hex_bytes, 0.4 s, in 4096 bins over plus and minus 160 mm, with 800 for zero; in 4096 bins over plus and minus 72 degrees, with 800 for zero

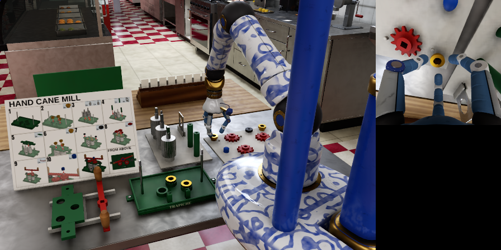R 98 636 1231, 1 100 0, -100 1 -8, 45, tips 0 -30 147, 26 16 147, -27 16 146. Base. Camera 689, -1 44 90, 100 1 0

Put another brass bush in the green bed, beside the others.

7E97FD8EC800800800C578008638027A87C07FF85A7CB801800800800
